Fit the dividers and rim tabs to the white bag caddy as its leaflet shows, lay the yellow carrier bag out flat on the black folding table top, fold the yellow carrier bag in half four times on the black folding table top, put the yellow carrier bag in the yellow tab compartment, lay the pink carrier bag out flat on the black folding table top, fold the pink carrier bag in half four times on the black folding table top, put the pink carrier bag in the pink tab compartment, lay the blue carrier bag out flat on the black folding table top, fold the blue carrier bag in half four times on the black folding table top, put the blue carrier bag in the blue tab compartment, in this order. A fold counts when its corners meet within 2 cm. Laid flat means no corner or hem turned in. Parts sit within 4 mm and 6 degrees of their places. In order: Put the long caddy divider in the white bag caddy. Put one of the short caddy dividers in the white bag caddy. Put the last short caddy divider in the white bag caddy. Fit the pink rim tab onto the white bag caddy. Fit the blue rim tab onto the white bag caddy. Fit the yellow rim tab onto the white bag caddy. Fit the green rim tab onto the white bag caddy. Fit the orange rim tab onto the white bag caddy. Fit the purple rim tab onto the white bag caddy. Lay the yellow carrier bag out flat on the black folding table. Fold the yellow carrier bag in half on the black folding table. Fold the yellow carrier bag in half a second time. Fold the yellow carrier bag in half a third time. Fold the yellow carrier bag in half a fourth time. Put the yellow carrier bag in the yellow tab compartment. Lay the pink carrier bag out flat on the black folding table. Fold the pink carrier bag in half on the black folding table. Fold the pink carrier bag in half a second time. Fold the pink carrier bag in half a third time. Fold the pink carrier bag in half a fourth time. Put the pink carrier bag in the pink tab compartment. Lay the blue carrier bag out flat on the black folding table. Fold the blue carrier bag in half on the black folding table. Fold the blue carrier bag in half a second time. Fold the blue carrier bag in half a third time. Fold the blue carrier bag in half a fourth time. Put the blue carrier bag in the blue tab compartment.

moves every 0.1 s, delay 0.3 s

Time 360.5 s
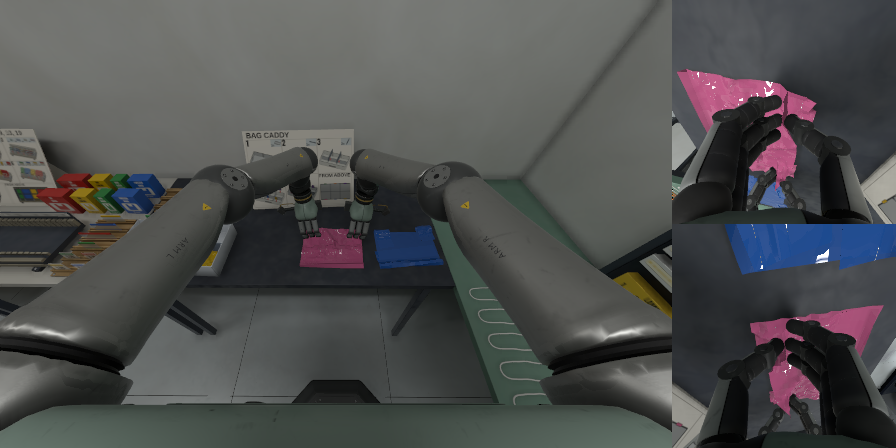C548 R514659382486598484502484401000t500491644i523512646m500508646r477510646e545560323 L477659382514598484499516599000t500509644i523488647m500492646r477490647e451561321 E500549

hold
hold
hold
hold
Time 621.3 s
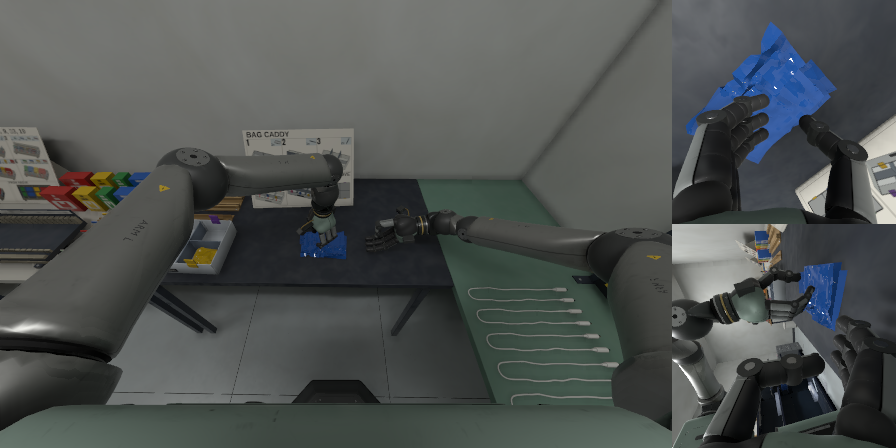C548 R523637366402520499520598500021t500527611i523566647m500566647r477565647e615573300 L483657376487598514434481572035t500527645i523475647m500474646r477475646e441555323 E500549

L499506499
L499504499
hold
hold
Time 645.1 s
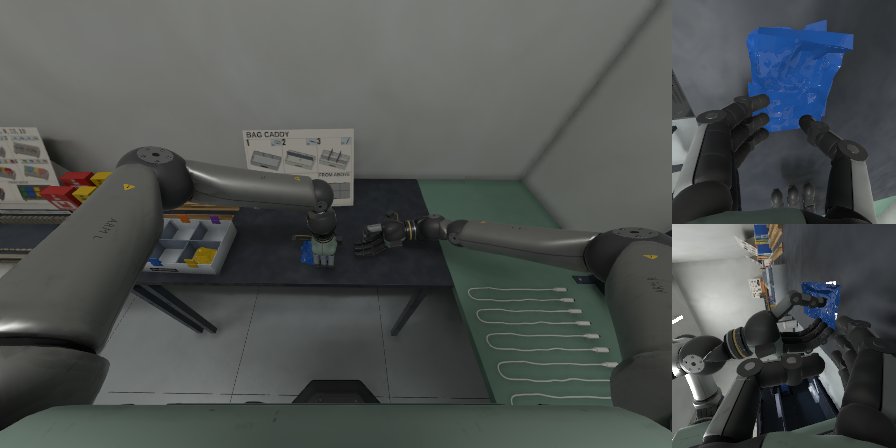C548 R513636361402520499520598500021t500527611i523566647m500566647r477565647e614574301 L490660359502598519509481598035t500527645i523475647m500475646r477475647e427554322 E500549

L496489503
L492495507500500499500
L488496513500501498500
L484497517500501498500
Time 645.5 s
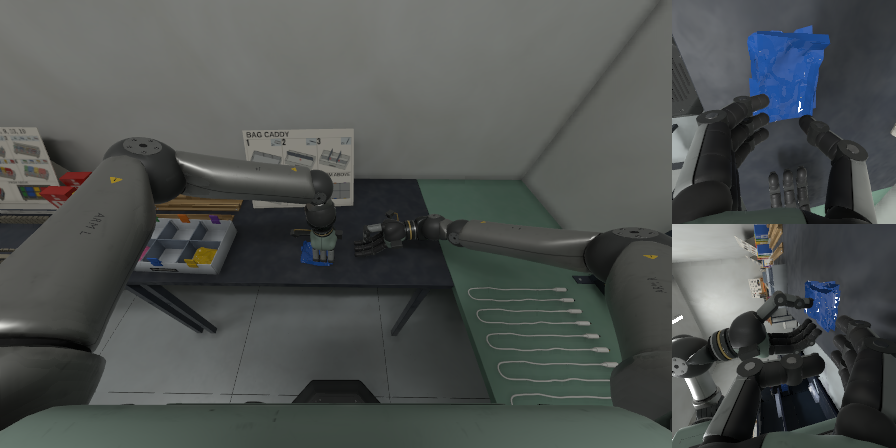C548 R513636361402520499520598500021t500527611i523566647m500566647r477565647e614574301 L490653359502598520509480598035t500527645i523475647m500475646r477475647e426550322 E500549

L483498518500500498500
L489499511
L496499503
hold
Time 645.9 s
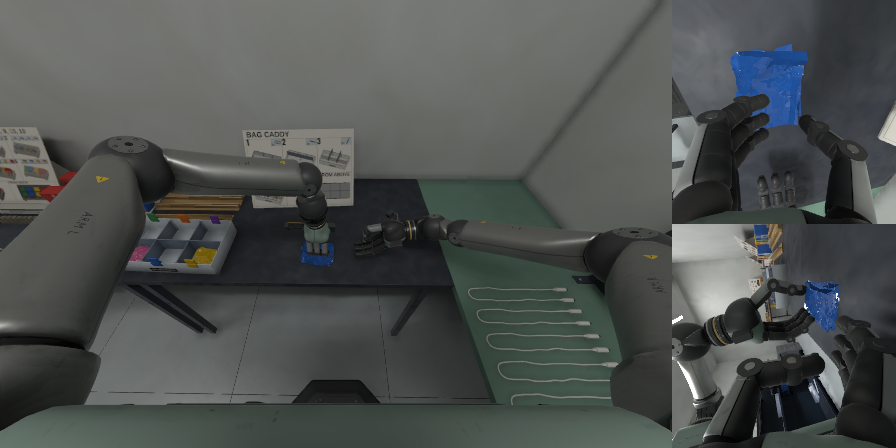C548 R513636361402520499520598500021t500527611i523566647m500566647r477565647e614574300 L485652364504598519509480598035t500527645i523475647m500475646r477475647e422549321 E500549

hold
L489500497494500503500t500496500i500504500m500503500r500503500
L480501496488499506500t500495500i500506500m500504500r500505500
L478501496486499506500t500495500m500504500
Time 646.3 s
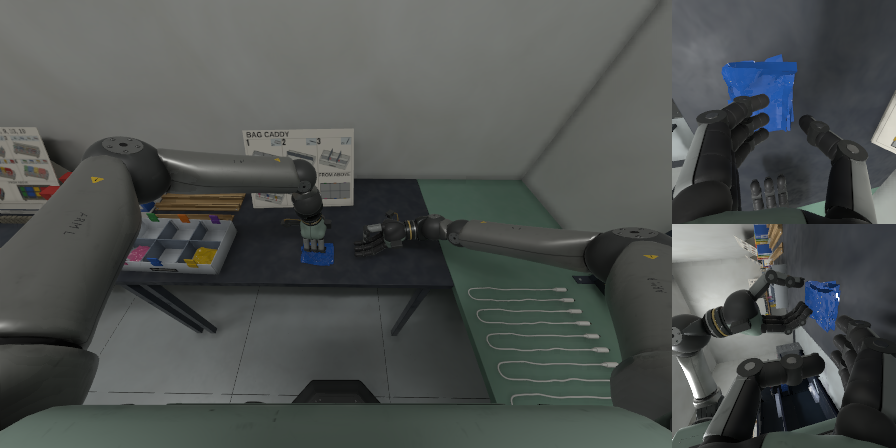C548 R513636361402520499520598500021t500527611i523566647m500566647r477565647e614574300 L483652367505598519509480598035t500527645i523475647m500475646r477475647e420549320 E500549

L480502496485499507500t500499500i500501500m500500501r500501500
L482502497485499507500t500496499i500502499m500502500r500502500
L485502497485499507500t500499500i500501500m500501500e539504504
L488503497486499507500r500501500e545506502
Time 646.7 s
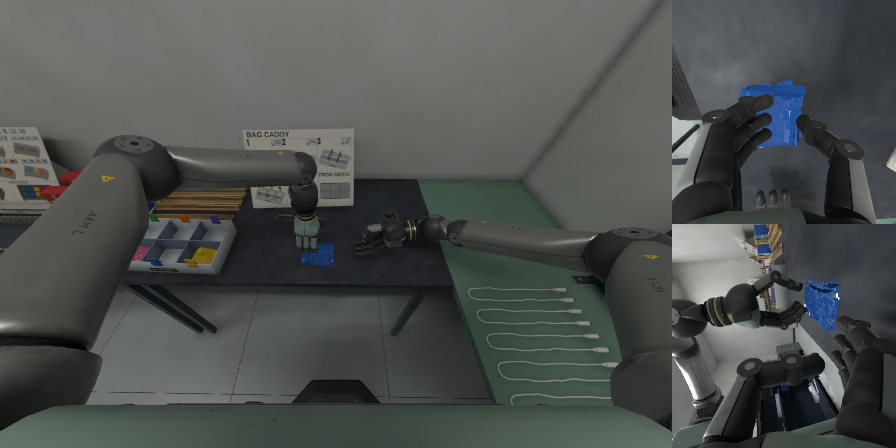C548 R513636361402520499520598500021t500527611i523566647m500566647r477565647e614574300 L476653366499600505509495599028t500523645i523479647m500478646r477478647e424549321 E500549

Re496499503 L491503498489499506500t500496499i500503499m500503499r500502499e543507501
L493502498494499503500t500499500i500501500m500501500r500501500
L494503497t500498500i500501500m500501500r500501500
L494507496t500496499i500502500m500502500r500502500
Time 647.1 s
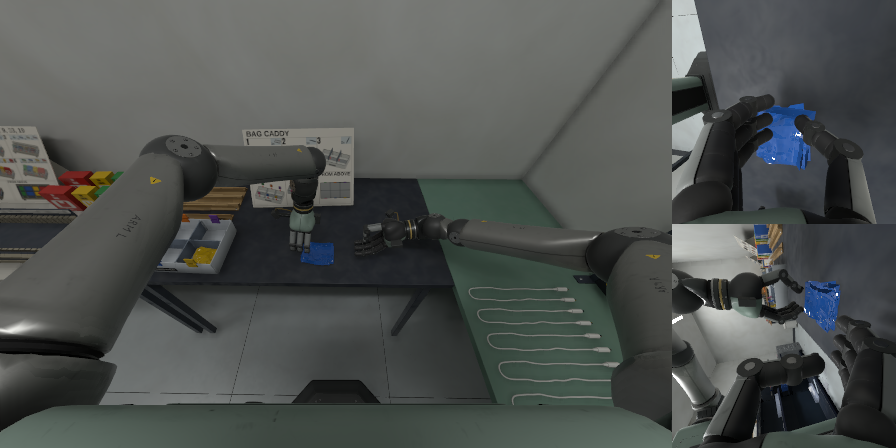C548 R513636360402520499520598500021t500527611i523566647m500566647r477565647e615573300 L469653364488597480506520598025t500522645i523480647m500479647r477480647e438549323 E500549

L495505498t500501500i500499500m500501500r500500501
L498503498i500499500
Lt500502501r500499500
hold
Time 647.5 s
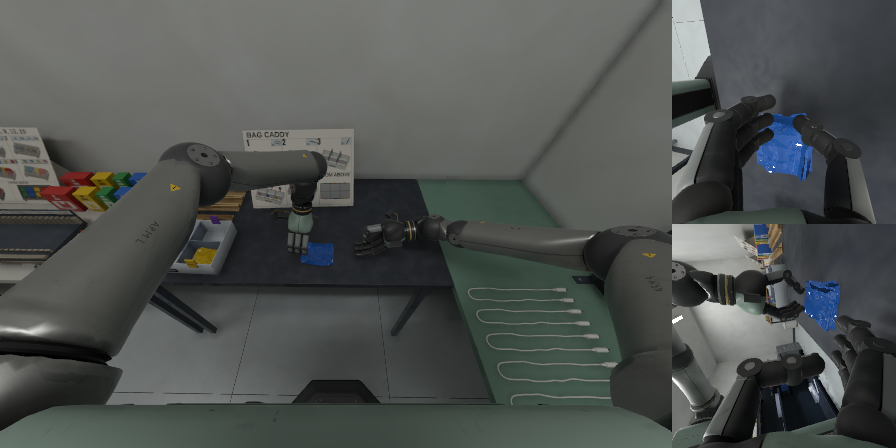C548 R513637360402520499520598500021t500527611i523566647m500566647r477565647e614573301 L467656364487596477505524597021t500519644i523482646m500481646r477481646e443552323 E500549

hold
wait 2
L498499499
hold
L498499498
